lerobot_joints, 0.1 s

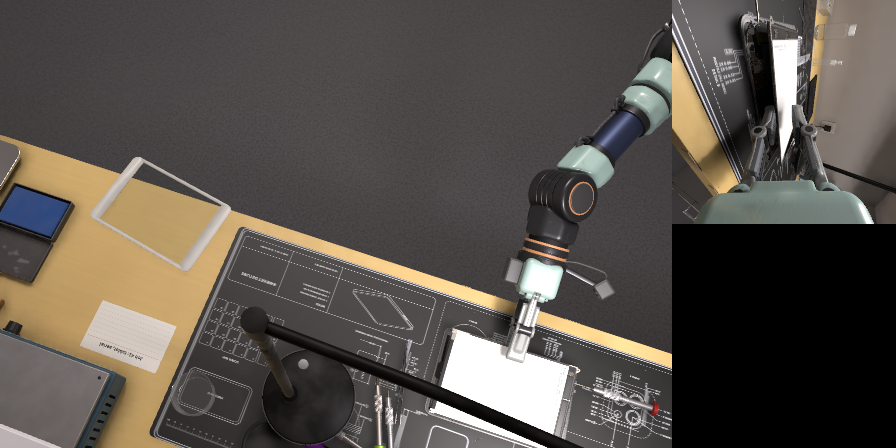R joints 25 -20 105 48 -33 35, 406 -85 36, 91 3 -42, 42 1 91, 20. Torso joints 330. Base. Camera 672 -270 962, -36 -13 -92, -33 94 0
{"j1.pos": 25.1, "j2.pos": -19.7, "j3.pos": 105.4, "j4.pos": 48.3, "j5.pos": -33.0, "j6.pos": 34.8, "grip.pos": 21, "t1.pos": 330.4, "forward.pos": 0.0, "left.pos": 0.0, "turn_left.pos": 0.0}

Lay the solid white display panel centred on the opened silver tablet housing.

{"j1.pos": 24.0, "j2.pos": -18.7, "j3.pos": 109.2, "j4.pos": 33.7, "j5.pos": -41.1, "j6.pos": 49.1, "grip.pos": 21, "t1.pos": 330.4, "forward.pos": 0.0, "left.pos": -0.2, "turn_left.pos": 0.0}
